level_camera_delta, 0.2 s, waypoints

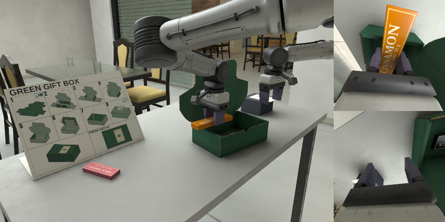R 414 322 1028, 0 100 1, -85 0 -53, 70. L 156 342 869, 0 100 0, -54 0 84, 38. Base. Camera 458, -1 33 94, 100 3 0

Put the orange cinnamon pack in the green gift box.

R501499501501500499500 L568511555500501500498 B500500499
